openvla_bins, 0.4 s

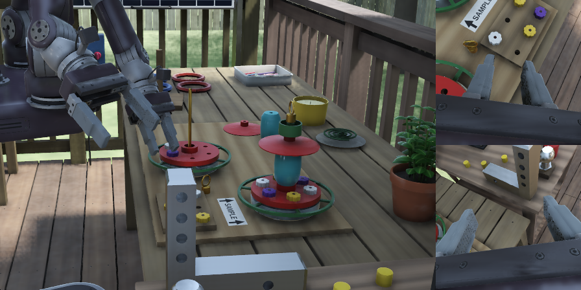R -144 -27 932, 63 72 -30, -65 27 -71, 94. L -118 3 1275, 35 89 -29, -85 17 -51, 39. Camera 557, 2 -94 -34

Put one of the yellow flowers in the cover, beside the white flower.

128 128 128 128 128 128 255 143 170 73 126 176 146 107
